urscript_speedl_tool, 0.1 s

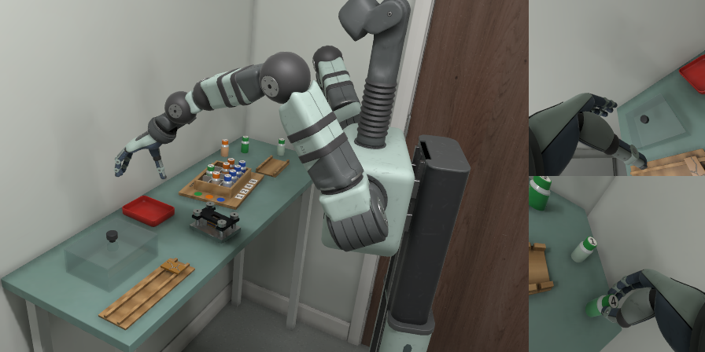R 232 763 1793, 0 100 3, -8 -3 100, 17, tips 13 24 104, 20 54 105, 5 54 104, -8 34 54. L -243 554 1080, 0 100 0, 99 0 -15, 81, tips 13 10 103, 18 -89 104, 3 -89 105, -11 -90 102. Base. Camera 825, 3 45 89, 100 -8 0

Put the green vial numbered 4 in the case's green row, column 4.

speedl(in_tool([0.000, 0.003, -0.077, 0.00, 0.00, 0.00]), a=5) # right
rq_move(250) # right
set_thumb([0.000, 0.000, 0.000]) # right
set_index([0.007, -0.013, -0.004]) # right
set_middle([0.000, -0.021, -0.007]) # right
set_ring([0.000, 0.000, 0.000]) # right
speedl(in_tool([0.003, 0.000, 0.000, 0.00, 0.00, 0.00]), a=5) # left
rq_move(0) # left
set_thumb([0.000, 0.000, 0.000]) # left
set_index([0.000, 0.000, 0.000]) # left
set_middle([0.000, 0.000, 0.000]) # left
set_ring([0.000, 0.000, 0.000]) # left
set_base([0.000, 0.000, 0.00])
